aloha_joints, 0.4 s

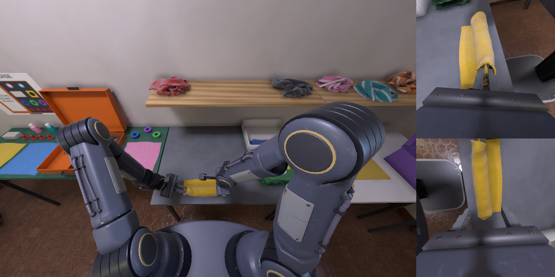R joints -51 33 -22 134 -33 12 -30, 327 -47 128, 22 11 -97, 97 3 23, 70. L joints 16 51 -11 120 62 42 172, 342 124 35, 0 -77 -64, -97 16 -20, 9. Torso joints 521. Base. Head 0 48. Camera 51 1 774, 67 0 -74, 0 -100 0
[0.283, 0.896, -0.187, 2.102, 1.083, 0.724, 3.002, 0.08, -0.882, 0.582, -0.378, 2.344, -0.571, 0.213, -0.528, 0.64, 0.521, 0.000, 0.000, 0.000, 0.002, 0.837]

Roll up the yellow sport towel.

[0.280, 0.896, -0.189, 2.102, 1.082, 0.725, 3.008, 0.04, -0.612, 0.669, -0.175, 2.233, -0.493, 0.315, -0.673, 0.64, 0.521, 0.000, 0.000, 0.000, 0.005, 0.836]
